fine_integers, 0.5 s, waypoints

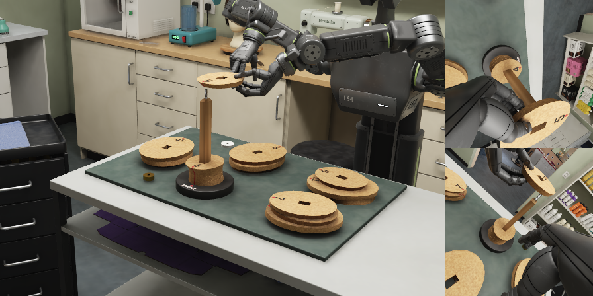R 468 -237 1123, 0 0 -100, 100 0 0, 81, tips 13 -11 103, 20 89 104, 5 90 105, -8 33 56, -18 33 50. L 643 -144 1176, 54 -84 5, -10 0 100, 8, tips 13 -28 104, 18 -49 105, 4 -48 105, -10 -47 101, -23 -45 92. Base. Camera 1923 733 1591, -76 -54 -36, -59 81 2
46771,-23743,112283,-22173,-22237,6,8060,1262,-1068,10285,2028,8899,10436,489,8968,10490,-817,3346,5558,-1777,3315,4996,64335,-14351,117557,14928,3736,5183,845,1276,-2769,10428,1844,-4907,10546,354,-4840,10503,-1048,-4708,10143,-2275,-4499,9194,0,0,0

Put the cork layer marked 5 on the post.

46791,-23759,112309,-22189,-22244,20,8012,1276,-1136,10321,2023,8897,10461,485,8952,10492,-813,3369,5558,-1764,3322,4997,65636,-18111,117821,14668,4556,6249,0,1236,-4169,9933,1758,-4023,10232,367,-4573,10350,-1025,-4516,10060,-2269,-4493,9194,-2,-6,-1
